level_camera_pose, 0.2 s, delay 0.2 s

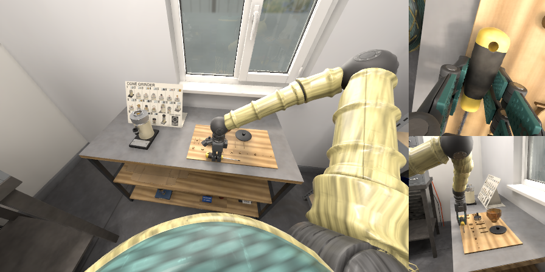R 71 637 479, 0 100 0, 13 0 99, 31. Camera 666, 0 70 71, 100 0 0
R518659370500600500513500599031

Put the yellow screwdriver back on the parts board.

R518660370499600500513500599027
